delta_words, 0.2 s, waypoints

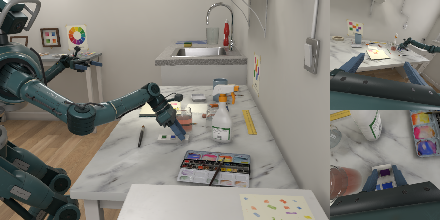R 51 478 1164, 56 82 -7, -12 0 -99, 42. L -410 302 1766, 84 7 -53, -53 -1 -85, 110. Base. Camera 507, -1 31 95, 100 3 0

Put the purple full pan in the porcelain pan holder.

R down 1 away 1 tipaway 0 open 1 L right 0 B500500500
